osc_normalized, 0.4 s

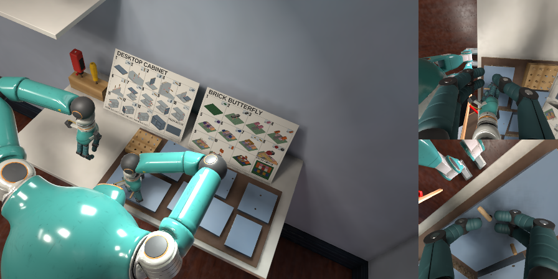R 306 27 30, 0 1 -100, 54 84 1, 18, tips 0 -18 129, 12 17 130, -12 17 130. L 300 192 223, -5 1 -100, 100 0 -5, 13, tips 0 16 146, 12 -14 146, -12 -14 147. Base. Camera -193 -351 1284, 58 14 -80, 41 -90 13

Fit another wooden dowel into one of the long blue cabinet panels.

[-0.003, 0.004, -0.018, 0.000, 0.000, 0.000, 0.71, 0.000, 0.000, 0.000, 0.000, 0.000, 0.000, 0.000, 0.000, 0.000, 0.000, 0.000, 0.000, 0.000, 0.000, 0.000, 0.80, 0.000, 0.000, 0.000, 0.000, 0.000, 0.000, 0.000, 0.000, 0.000, 0.000, 0.000, 0.000]
